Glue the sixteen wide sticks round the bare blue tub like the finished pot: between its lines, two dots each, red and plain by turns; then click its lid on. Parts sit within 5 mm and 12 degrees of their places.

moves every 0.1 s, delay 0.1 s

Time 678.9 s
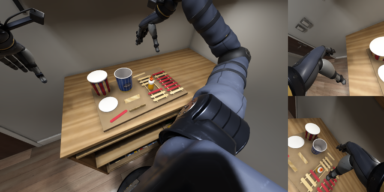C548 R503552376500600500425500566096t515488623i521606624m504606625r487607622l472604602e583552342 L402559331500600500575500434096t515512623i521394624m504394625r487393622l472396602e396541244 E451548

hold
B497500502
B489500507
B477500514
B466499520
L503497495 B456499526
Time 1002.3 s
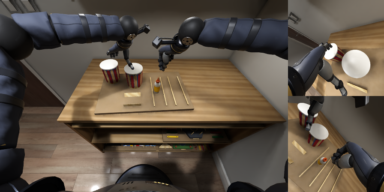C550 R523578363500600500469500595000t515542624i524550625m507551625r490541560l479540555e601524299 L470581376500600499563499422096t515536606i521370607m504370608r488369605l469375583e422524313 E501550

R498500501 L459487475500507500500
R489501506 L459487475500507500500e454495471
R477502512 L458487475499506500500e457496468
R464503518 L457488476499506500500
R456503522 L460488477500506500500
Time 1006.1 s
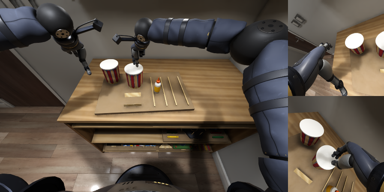C550 R491581379500600500473500596031t515526627i526571629m507573630r490541559l479540554e566528314 L434570355500600499548499412096t515536606i521370607m504370608r487369604l469375583e382524284 E501550

R544492469499508500500i497526495m499524496l500500504e544483482
R544493470499508500500r500500502e543486480
R544492469499508500500m500503499r500500502e541488478
R542491469499508499500r500500502l500500501
R534493474499507499500t500499500r500500502
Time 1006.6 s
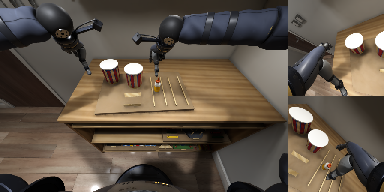C550 R513577363500600500487499599096t515489623i524605625m506606626r490541564l479539559e589519304 L434570355500600499548499412096t515536606i521370607m504370608r487369604l469375583e381524284 E501550

R524496482499505500500 L500500500
R513498492r500499501
hold
R500500500500500499500
hold
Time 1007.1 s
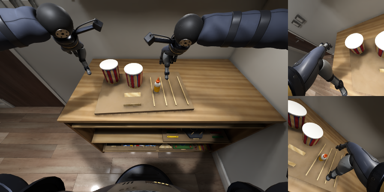C550 R524575355500600500494500600096t515488623i524605625m506606625r490540566l478539560e599518297 L434570355500600499548499412096t515536606i521370607m504370608r487369604l469375583e381524284 E501550

hold
hold
hold
hold
hold
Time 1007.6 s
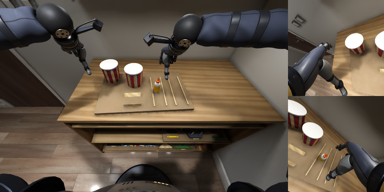C550 R524575355500600500494500600096t515488623i524605625m506606625r490540566l478539560e599517297 L434570355500600500548500412096t515536606i521370607m504370608r487369604l469375583e381524284 E501550

hold
hold
hold
hold
hold
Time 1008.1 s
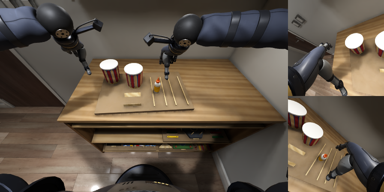C550 R524575355500600500494500600096t515488623i524605625m506606625r490540566l478539560e599517297 L434570355500600500548500412096t515536606i521370607m504370608r487369604l469375583e381524285 E501550

done
